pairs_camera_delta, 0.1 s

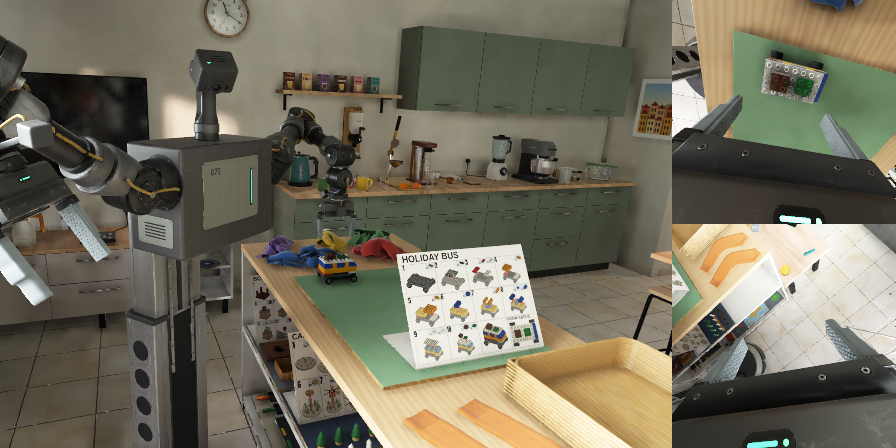R -303 50 580, 52 83 22, -8 31 -95, 110. L 0 38 1835, -5 96 26, 93 -5 36, 110. Base. Camera 702, 5 -97 -26

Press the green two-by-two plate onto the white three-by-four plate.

done
